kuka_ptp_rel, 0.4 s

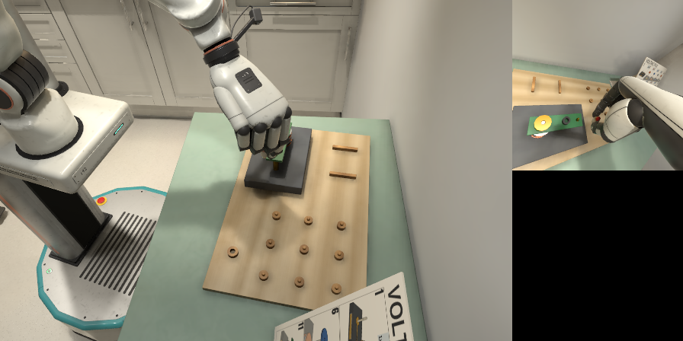R joints -10 8 110 -52 44 55, 652 27 136, 1 -2 -100, 87 -50 2, 0, tips 15 51 175, 24 82 178, 9 64 89, -15 61 80, -31 59 72. Torso joints 501. Camera 829 -446 670, -25 59 -77, 94 33 -5

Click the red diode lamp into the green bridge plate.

PTP_REL {A1 -5.02, A2 1.64, A3 -1.52, A4 0.28, A5 -0.38, A6 -0.68}
